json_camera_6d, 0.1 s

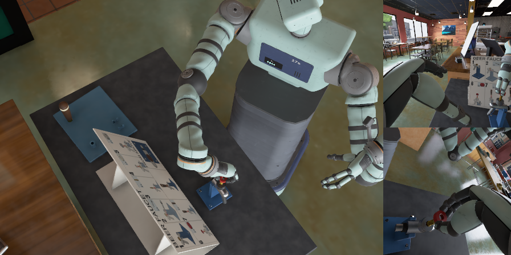R 96 153 1415, -2 46 89, 100 7 -2, 17, tips 13 24 104, 20 54 105, 5 52 105. L 375 116 1289, -78 18 60, 34 -68 65, 81, tips 13 10 103, 18 -89 104, 3 -89 105. Base. Camera 1522, 2 -46 -89
{"right": {"position": [0.096, 0.153, 1.415], "rotation": [0.074, -0.884, 0.461, 0.997, 0.075, -0.017], "gripper": 0.017, "thumb": [0.013, 0.024, 0.104], "index": [0.020, 0.054, 0.105], "middle": [0.005, 0.052, 0.105]}, "left": {"position": [0.375, 0.116, 1.289], "rotation": [-0.521, -0.713, -0.469, 0.340, -0.677, 0.652], "gripper": 0.081, "thumb": [0.013, 0.010, 0.103], "index": [0.018, -0.089, 0.104], "middle": [0.003, -0.089, 0.105]}, "base": [0.000, 0.000, 0.000]}

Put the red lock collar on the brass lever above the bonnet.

{"right": {"position": [0.095, 0.156, 1.421], "rotation": [0.063, -0.883, 0.465, 0.998, 0.066, -0.011], "gripper": 0.001, "thumb": [0.013, 0.032, 0.102], "index": [0.020, 0.050, 0.104], "middle": [0.005, 0.047, 0.103]}, "left": {"position": [0.374, 0.116, 1.289], "rotation": [-0.521, -0.713, -0.468, 0.340, -0.677, 0.653], "gripper": 0.081, "thumb": [0.013, 0.010, 0.103], "index": [0.018, -0.089, 0.104], "middle": [0.003, -0.089, 0.105]}, "base": [0.000, 0.000, 0.000]}
